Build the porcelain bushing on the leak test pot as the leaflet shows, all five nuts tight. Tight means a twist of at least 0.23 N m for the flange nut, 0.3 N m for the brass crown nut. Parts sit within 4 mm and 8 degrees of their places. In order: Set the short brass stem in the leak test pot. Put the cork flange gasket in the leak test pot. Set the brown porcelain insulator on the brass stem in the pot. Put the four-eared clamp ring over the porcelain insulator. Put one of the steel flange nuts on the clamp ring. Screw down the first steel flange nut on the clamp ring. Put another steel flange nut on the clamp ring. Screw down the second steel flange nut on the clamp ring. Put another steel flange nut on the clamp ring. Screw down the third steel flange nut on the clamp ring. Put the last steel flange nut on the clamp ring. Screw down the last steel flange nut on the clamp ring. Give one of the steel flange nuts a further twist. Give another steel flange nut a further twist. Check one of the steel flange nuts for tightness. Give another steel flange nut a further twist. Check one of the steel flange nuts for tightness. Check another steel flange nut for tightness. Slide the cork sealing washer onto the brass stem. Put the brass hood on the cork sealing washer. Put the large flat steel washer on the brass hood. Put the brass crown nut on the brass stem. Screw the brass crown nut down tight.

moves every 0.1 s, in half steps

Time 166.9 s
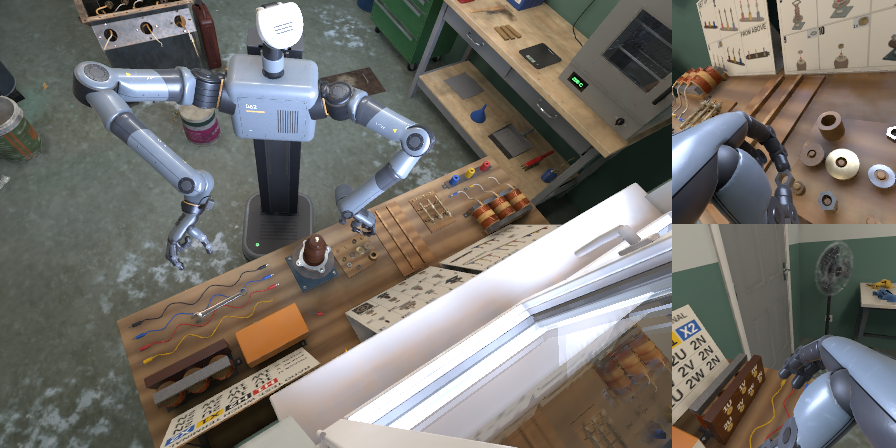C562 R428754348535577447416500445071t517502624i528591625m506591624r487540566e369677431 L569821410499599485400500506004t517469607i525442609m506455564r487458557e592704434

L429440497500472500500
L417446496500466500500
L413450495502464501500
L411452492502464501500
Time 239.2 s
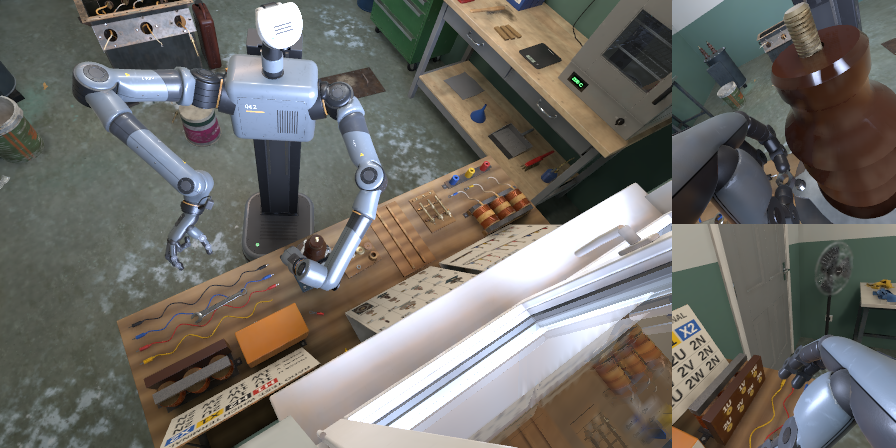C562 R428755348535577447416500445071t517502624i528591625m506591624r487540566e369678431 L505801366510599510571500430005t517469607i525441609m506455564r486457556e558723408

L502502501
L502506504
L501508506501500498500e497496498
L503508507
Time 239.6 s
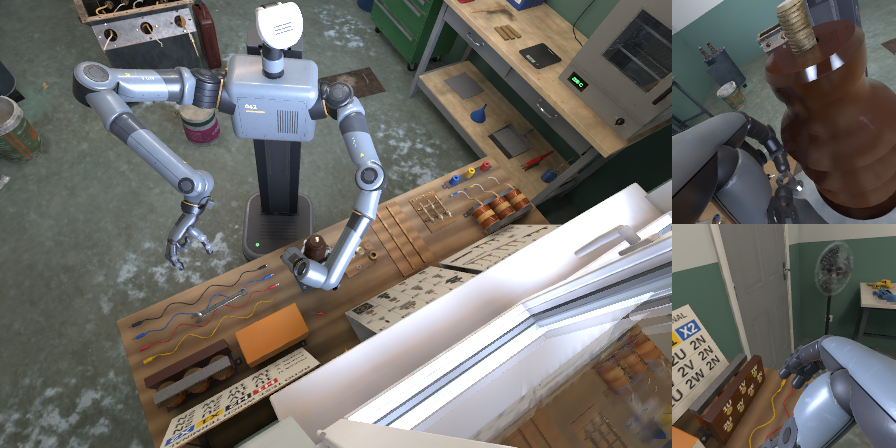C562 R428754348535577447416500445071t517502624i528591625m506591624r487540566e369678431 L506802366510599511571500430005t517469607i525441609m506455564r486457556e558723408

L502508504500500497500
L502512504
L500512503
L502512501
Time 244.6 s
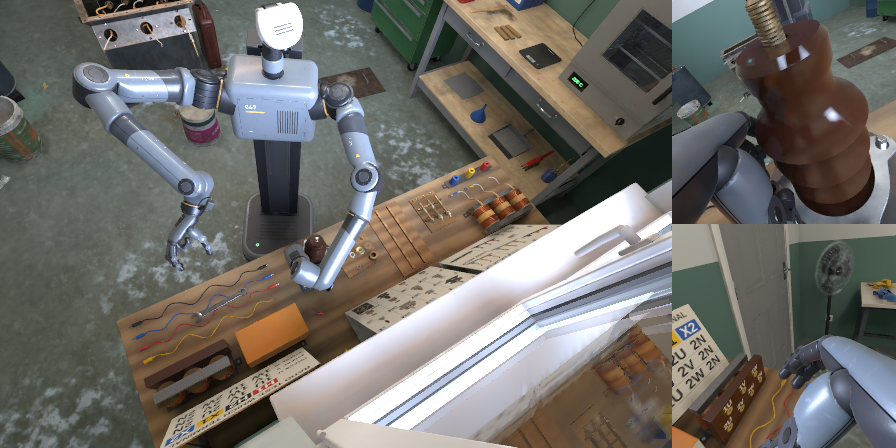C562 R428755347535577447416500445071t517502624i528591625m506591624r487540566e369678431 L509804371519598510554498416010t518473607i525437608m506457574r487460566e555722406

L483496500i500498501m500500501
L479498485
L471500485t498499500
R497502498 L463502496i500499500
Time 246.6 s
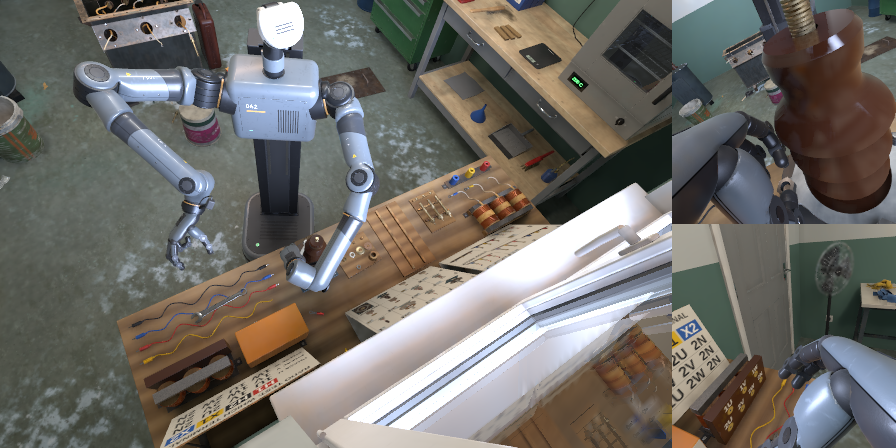C562 R429754347535577447416500445071t517502624i528591625m506591624r487540566e369678431 L505804369519598510555498416013t519475609i526434609m506457575r487460566e551724406

L469500503
L490502479t498496498
L514500451t500496498
R503498502 L523500467t501499500
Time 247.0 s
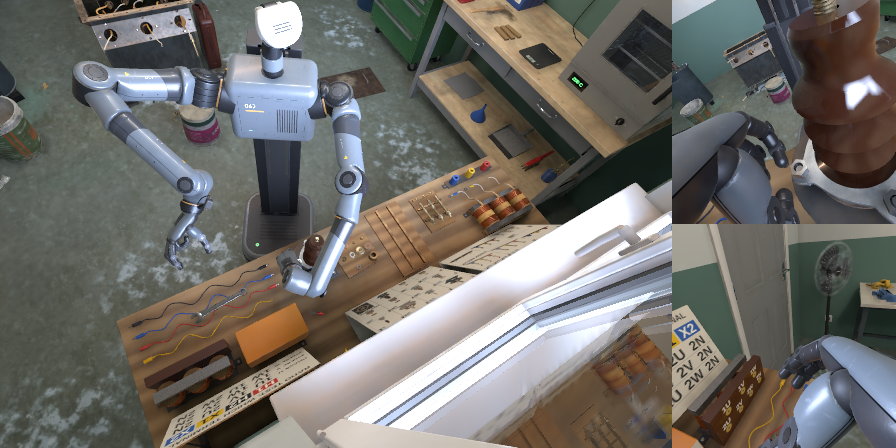C562 R428754348535577446416500445071t517502624i528591625m506591624r487540566e368678432 L504804363519598511554499416010t516472607i526434609m506457575r487460566e544726404

L520502502t501501501
L523502516
L536500515t500501500
R506498502 L541502504
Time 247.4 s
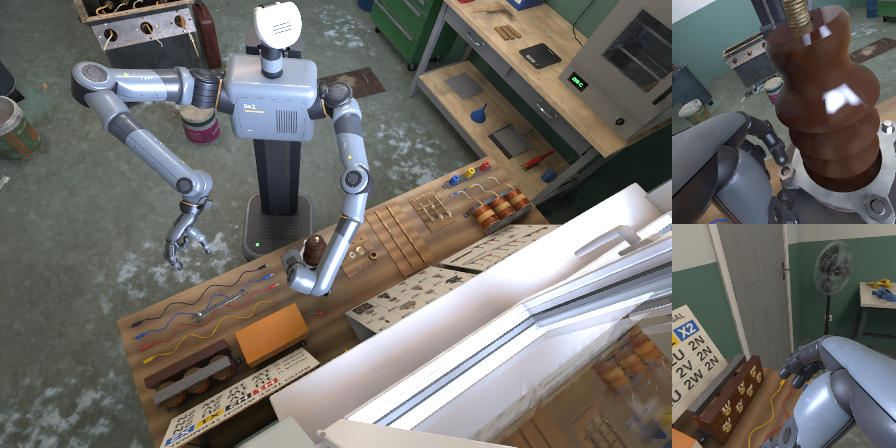C562 R427754348535577446416500445071t517502624i528591625m506591624r487540566e368678432 L508804365519598510554499416013t517473608i526431610m506457575r487460566e548725405

L533502498i500504499
L507504525
L481504552e539478507
R496500502 L476500534
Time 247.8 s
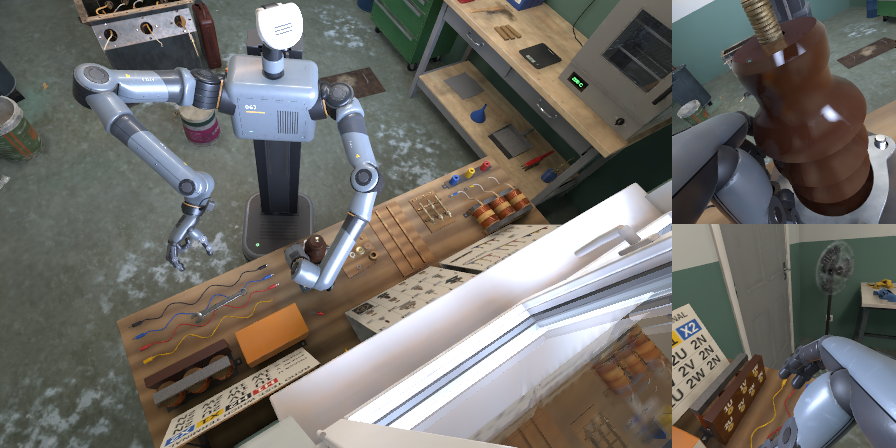C562 R429755347535577447416500445071t517502624i528591625m506591624r487540566e369678431 L509805371519598510554498416011t517473608i526435609m506457575r487460566e555722406

L481496499
R498498503 L479496485i500499500
L470498484
L463500494t497497499
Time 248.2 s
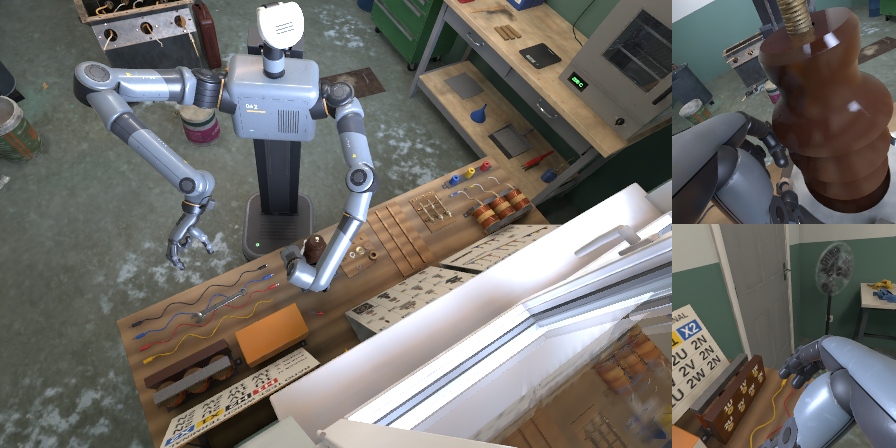C562 R429754347535577447416500445071t517502624i528591625m506591624r487540566e369678431 L505805369519598511555499416013t519475609i526434609m506457575r487460566e551723405

L466500503t497496498
L490500479
L515498450t500496498
R503498502 L524498468t501500500
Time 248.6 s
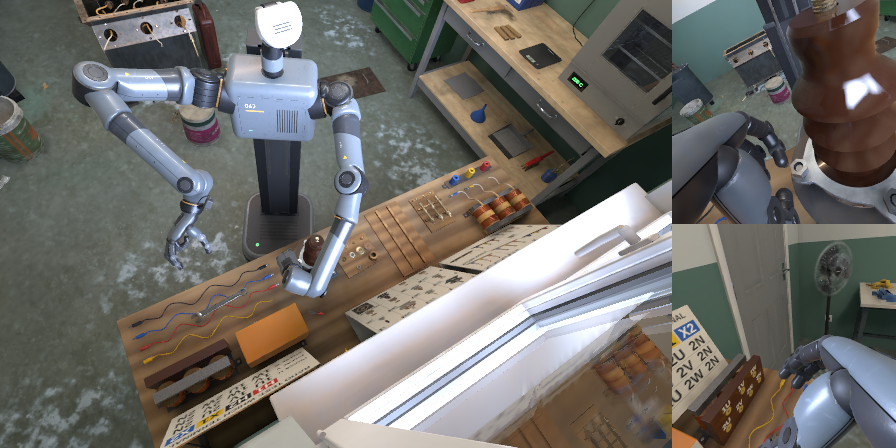C562 R428754348535577446416500445071t517502624i528591625m506591624r487540566e368678432 L504804363519598511554499416010t516472607i526434609m506457575r487460566e543726404

L519502504
L523502516
R504498501 L536500515
L539500503i500503500
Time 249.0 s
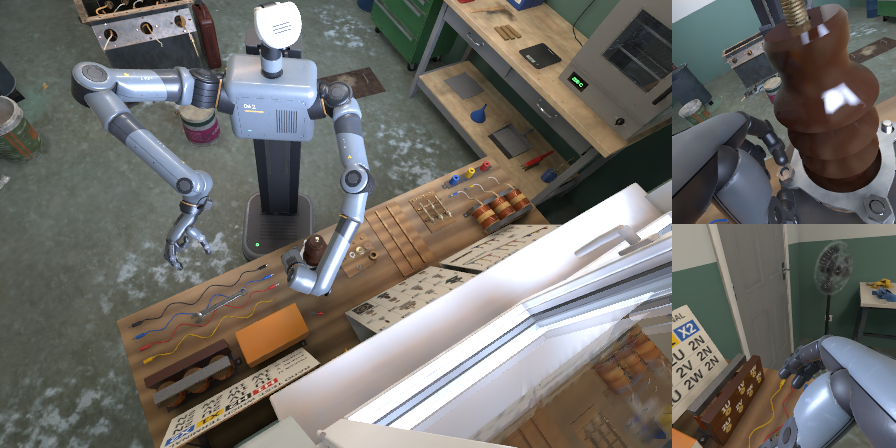C562 R428754348535577446416500445071t517502624i528591625m506591624r487540566e368678431 L508804365519598510554499416012t517473607i526431609m506457575r487460566e548724405

L531502494
L499504502i500505499
L468502514
R494502501 L468498514
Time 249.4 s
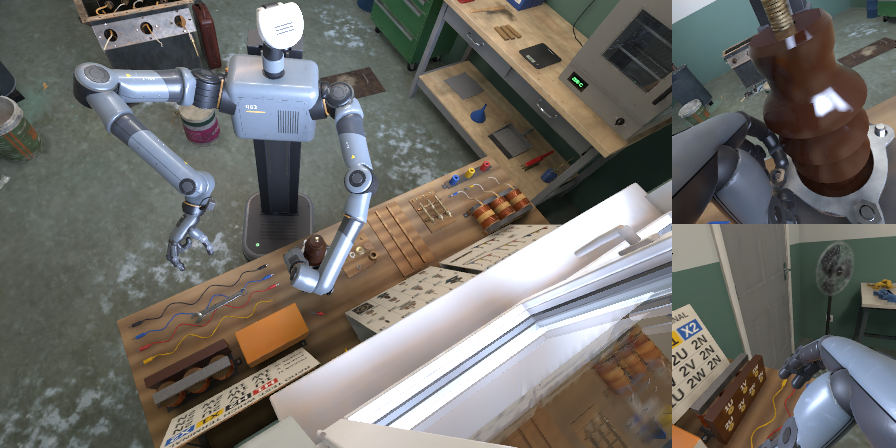C562 R429755347535577447416500445071t517502624i528591625m506591624r487540566e369678431 L508805367519598511554499416011t517473607i526435609m506457575r487460566e550724405

R495500504 L481498506i500499500
R496500502
hold
hold
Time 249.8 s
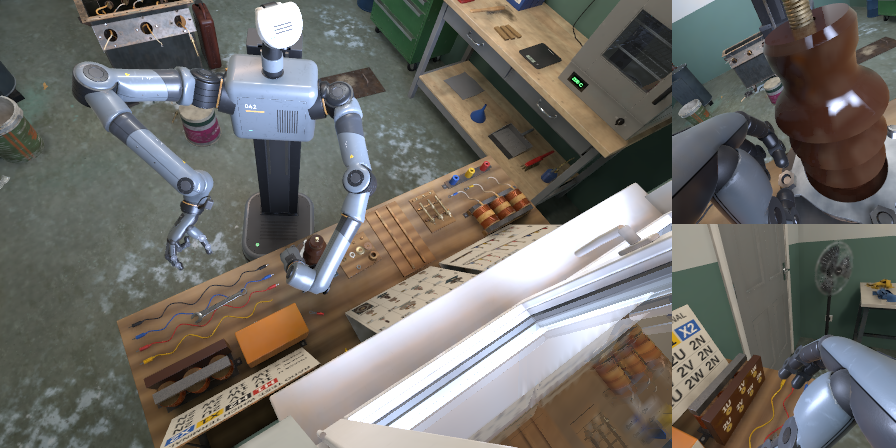C562 R428755348535577447416500445071t517502624i528591625m506591624r487540566e368678431 L506804367519598510554499416011t517473607i526435609m506457575r487460566e549724405

R503498500 L502500501
L498500489
L491500467
L492500470
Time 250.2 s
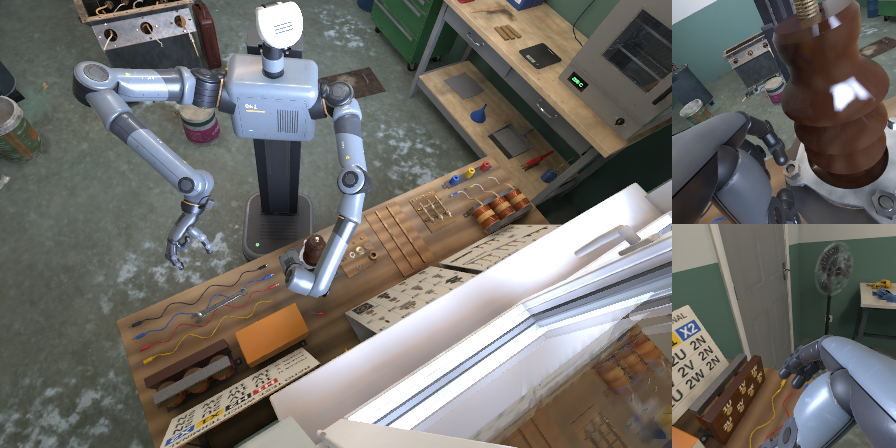C562 R428754348535577447416500445071t517502624i528591625m506591624r487540566e369678431 L505804363519598511554499416013t517473607i526431610m506457575r487460566e545725404

L502500494
R501502498 L515502510499500502500i500505498
L527500514i500505499
L534500507
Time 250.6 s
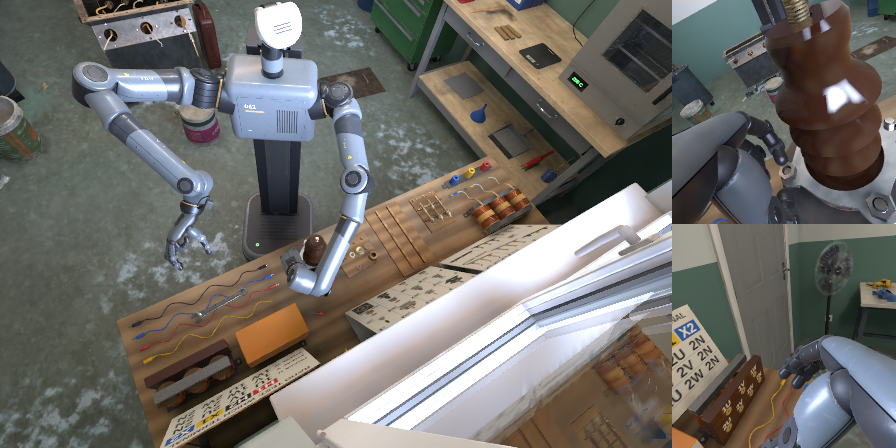C562 R428754348535577447416500445071t517502624i528591625m506591624r487540566e368678431 L507804365518598510554499416013t517473607i526431610m506457575r487460566e548725405

R504498501 L535500495i499506498
L521504508
R501502496 L495504543i499507497
L481502548i500501500
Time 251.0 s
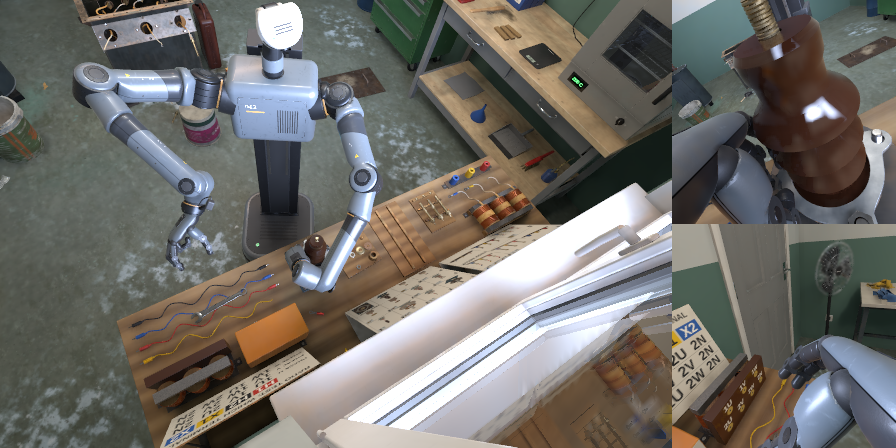C562 R429755347535577447416500445071t517502624i528591625m506591624r487540566e369678431 L510805370518598510554499416009t517473607i525437608m506457575r487460566e554723406

L481498516i500498501
R498498503 L482498490i500497501
L475500483
L468502490
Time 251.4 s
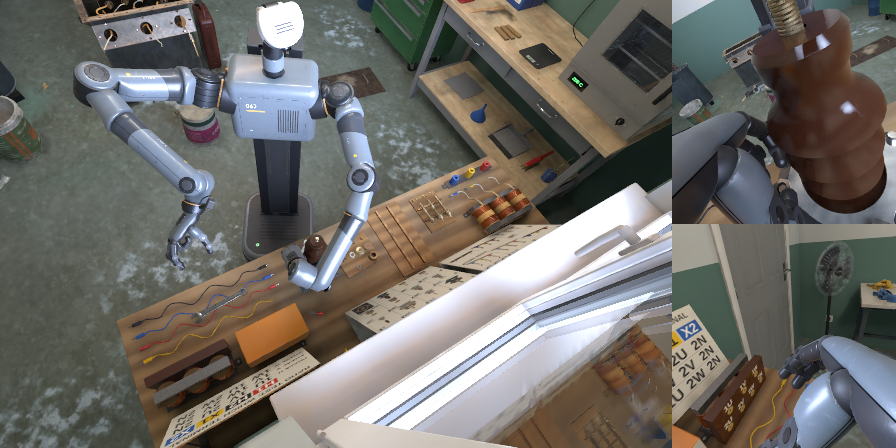C562 R429754348535577447416500445071t517502624i528591625m506591624r487540566e369678431 L506805369518598510555499416012t519474608i526435609m506457575r487460566e552723406

R496502499 L463500504t497499499
L479500495t497498499
L502500462t498497498
R502498504 L522500454t500499499
